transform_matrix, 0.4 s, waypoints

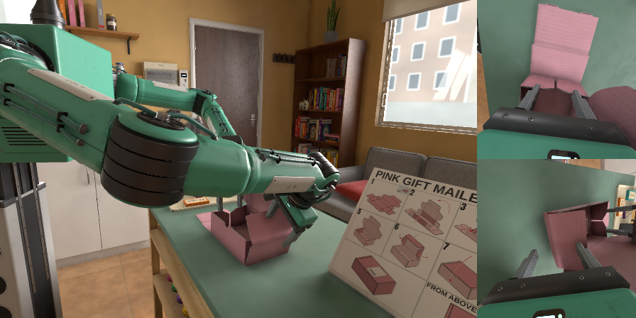R 637 -139 113, -25 49 -83, -36 75 55, 78. L 523 100 83, 1 0 -100, 90 44 0, 66. Base. Camera 476 -792 436, 8 98 -21, 100 -8 1
right matrix: -0.899 -0.357 -0.253 0.637 -0.438 0.755 0.489 -0.139 0.016 0.550 -0.835 0.113; gripper: 0.078
left matrix: -0.438 0.899 0.007 0.523 0.899 0.438 -0.004 0.100 -0.007 0.005 -1.000 0.083; gripper: 0.066
base: 0.000 0.000 0.000

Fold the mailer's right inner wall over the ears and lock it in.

right matrix: -0.899 -0.358 -0.253 0.630 -0.438 0.757 0.484 -0.122 0.018 0.546 -0.837 0.105; gripper: 0.085
left matrix: -0.438 0.899 0.005 0.522 0.899 0.438 0.000 0.100 -0.002 0.004 -1.000 0.073
